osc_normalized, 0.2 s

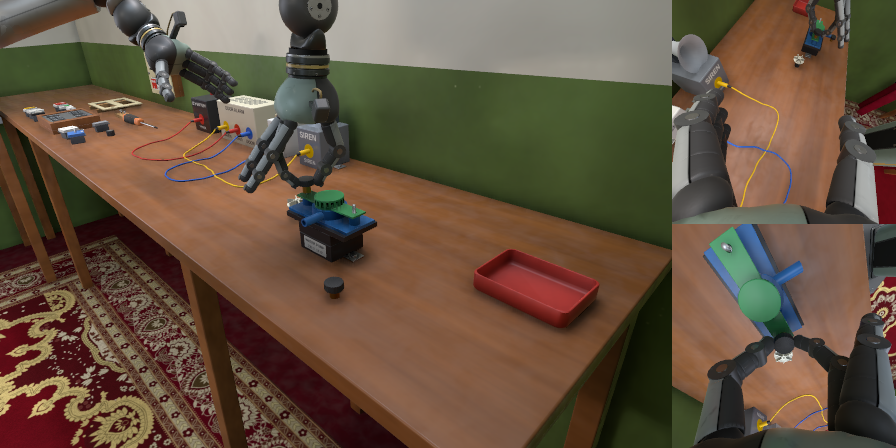R 511 -47 103, -9 3 -100, -96 26 9, 19, tips 0 -19 144, 23 89 140, 0 18 146, -23 90 139. L 485 319 190, 24 -77 -59, -93 -37 9, 126, tips 0 76 145, 23 -74 147, 0 -74 147, -23 -74 147. Base. Camera 199 -604 335, 49 75 -44, 83 -56 -5

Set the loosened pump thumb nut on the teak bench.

[0.001, -0.002, 0.007, -0.011, -0.012, 0.649, 0.93, 0.000, 0.000, 0.000, 0.000, 0.000, 0.000, 0.000, 0.000, 0.000, 0.000, -0.010, 0.006, 0.000, 0.000, 0.000, 0.000, 0.000, 0.000, -1.00, 0.000, 0.000, 0.000, 0.000, 0.000, 0.000, 0.000, 0.000, 0.000, 0.000, 0.000, 0.000, 0.000, 0.000, 0.000]
